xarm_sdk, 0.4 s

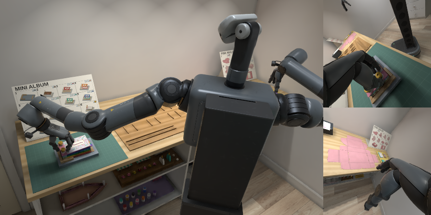R 538 -282 338, 0 0 -100, 100 0 0, 96, tips 17 -13 122, 29 106 123, 6 107 125, -18 107 121. L 7 698 85, 1 1 -100, -49 87 0, 26, tips 17 -25 124, 25 -68 125, 6 -67 124, -13 -42 61. Base. Camera -699 115 847, 84 15 -52, 21 -97 7
right.set_servo_cartesian([537.9, -281.8, 338.3, -180.0, -0.1, 90.0])
right.set_gripper_position(850)
right.move_thumb(16.8, -12.7, 121.9)
right.move_index(29.1, 106.0, 123.5)
right.move_middle(5.6, 107.0, 124.6)
right.move_ring(-18.0, 106.8, 121.1)
left.set_servo_cartesian([7.3, 698.1, 85.2, 179.9, 0.5, -150.7])
left.set_gripper_position(228)
left.move_thumb(16.6, -25.4, 123.7)
left.move_index(25.4, -68.3, 125.2)
left.move_middle(5.6, -66.9, 124.0)
left.move_ring(-13.4, -41.7, 61.0)
base.move(0.0, 0.0, 0.0)

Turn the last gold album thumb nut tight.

right.set_servo_cartesian([538.0, -281.9, 338.2, -180.0, -0.1, 90.0])
left.set_servo_cartesian([9.5, 697.9, 84.6, 179.8, 0.4, -118.1])
left.set_gripper_position(220)
left.move_thumb(16.6, -25.9, 123.9)
left.move_index(25.4, -67.1, 124.3)
left.move_middle(5.6, -67.1, 123.9)
left.move_ring(-13.3, -40.2, 66.6)
